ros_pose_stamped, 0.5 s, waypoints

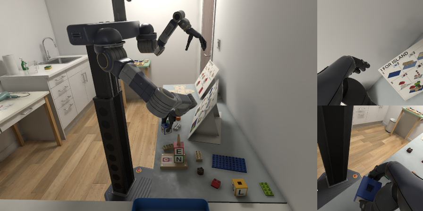R 250 -6 93, -25 -22 -94, -65 76 0, 43, tips 15 19 124, 24 76 125, 7 77 125, -10 43 56, -22 42 51. L 354 402 481, 0 0 -100, -100 0 0, 96, tips 15 12 123, 21 -106 124, 4 -106 125, -13 -107 122, -28 -104 102. Base. Camera 528 -925 688, -30 86 -42, 95 30 -6
right_pose: {position: {x: 0.2495, y: -0.0064, z: 0.0929}, orientation: {x: 0.343, y: -0.923, z: 0.061, w: 0.161}}
right_gripper: {position: 0.0425}
right_thumb: {thumb_x: 0.0151, thumb_y: 0.0190, thumb_z: 0.1244}
right_index: {index_x: 0.0238, index_y: 0.0763, index_z: 0.1253}
right_middle: {middle_x: 0.0067, middle_y: 0.0767, middle_z: 0.1247}
right_ring: {ring_x: -0.0105, ring_y: 0.0429, ring_z: 0.0560}
right_little: {little_x: -0.0221, little_y: 0.0416, little_z: 0.0512}
left_pose: {position: {x: 0.3544, y: 0.4016, z: 0.4813}, orientation: {x: 0.707, y: -0.707, z: 0.000, w: 0.001}}
left_gripper: {position: 0.0960}
left_thumb: {thumb_x: 0.0151, thumb_y: 0.0121, thumb_z: 0.1231}
left_index: {index_x: 0.0211, index_y: -0.1057, index_z: 0.1242}
left_middle: {middle_x: 0.0040, middle_y: -0.1062, middle_z: 0.1253}
left_ring: {ring_x: -0.0125, ring_y: -0.1069, ring_z: 0.1216}
left_little: {little_x: -0.0281, little_y: -0.1044, little_z: 0.1022}
base: {forward: 0.0000, left: 0.0000, turn_left: 0.000}

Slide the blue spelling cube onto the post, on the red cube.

right_pose: {position: {x: 0.2890, y: -0.0671, z: 0.1738}, orientation: {x: 0.542, y: -0.822, z: 0.099, w: 0.146}}
right_gripper: {position: 0.0273}
right_thumb: {thumb_x: 0.0170, thumb_y: 0.0461, thumb_z: 0.1173}
right_index: {index_x: 0.0227, index_y: 0.0628, index_z: 0.1223}
right_middle: {middle_x: 0.0059, middle_y: 0.0652, middle_z: 0.1217}
right_ring: {ring_x: -0.0108, ring_y: 0.0432, ring_z: 0.0560}
right_little: {little_x: -0.0216, little_y: 0.0414, little_z: 0.0515}
left_pose: {position: {x: 0.3545, y: 0.4019, z: 0.4812}, orientation: {x: 0.707, y: -0.707, z: 0.000, w: 0.001}}
base: {forward: 0.0000, left: -0.0002, turn_left: 0.000}
